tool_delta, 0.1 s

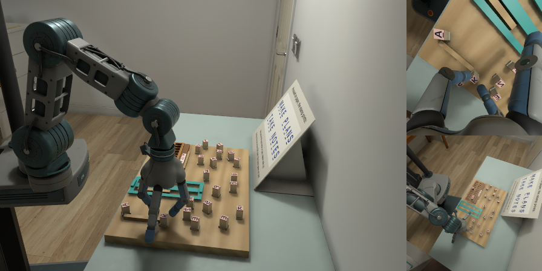R -84 558 710, 0 100 0, 99 0 -16, 25, tips 0 -22 157, 124 0 138, 0 22 157, -124 0 138. Base. Camera 635, 1 43 90, 100 -3 0

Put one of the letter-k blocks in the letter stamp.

R500499515t500501500i500500500m500499500r500500500 B500500500
